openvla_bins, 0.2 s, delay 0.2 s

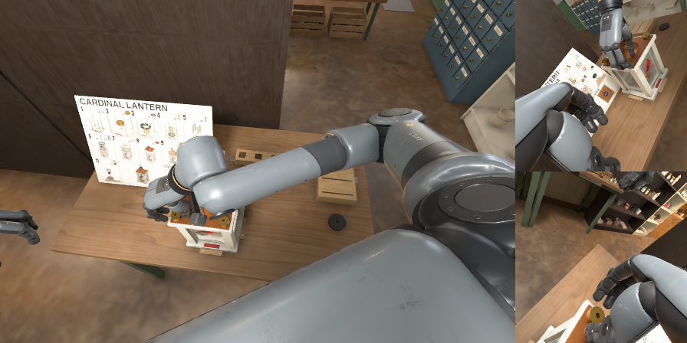R -195 99 555, 1 53 85, -100 0 1, 29, tips 16 23 123, 26 69 124, 6 70 125, -13 41 62. L -434 137 418, 0 55 84, -60 67 -44, 45, tips 17 -16 123, 26 -77 125, 6 -77 125, -13 -40 66. Base. Head -23 57. Camera 1594, 0 -54 -84

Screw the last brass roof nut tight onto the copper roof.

128 127 128 128 85 63 79 128 128 128 128 128 128 128 128 128 128 128 128 128 128 128 128 128 128 118 128 128 128 128 128 128 128 128 128 128 128 128 128 128 128 128 128
